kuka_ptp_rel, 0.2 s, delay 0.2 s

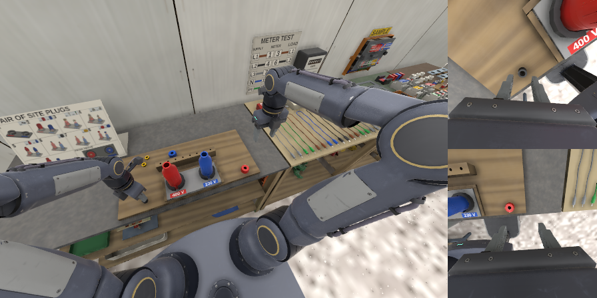R joints -6 1 -9 101 -21 78 1, 370 -312 249, 0 0 -100, 0 -100 0, 63. L joints -11 20 -11 121 -24 43 -26, 374 221 76, 0 0 -100, -71 -71 0, 36. Torso joints 530. Base. Camera 43 -26 677, 58 -21 -78, -34 -94 0

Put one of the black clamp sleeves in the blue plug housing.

L: PTP_REL {A1 -0.01, A2 -0.08, A3 -0.03, A4 0.16, A5 -0.06, A6 -0.29, A7 0.22}
